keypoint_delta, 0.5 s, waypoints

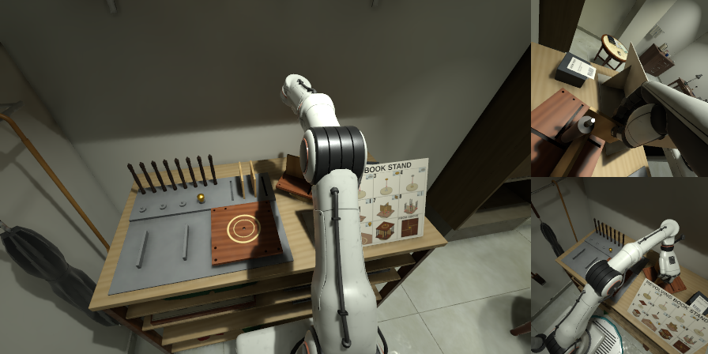R 215 547 675, -5 100 -7, 90 1 -43, 1, tips 20 54 176, 33 76 177, 13 77 178, -14 61 79, -31 59 72. Base. Camera 1568, 0 67 74, 100 0 0

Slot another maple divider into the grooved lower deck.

R493521512500499498492499500t505539483i496484493m494479489r499500500l501500500 B500500500
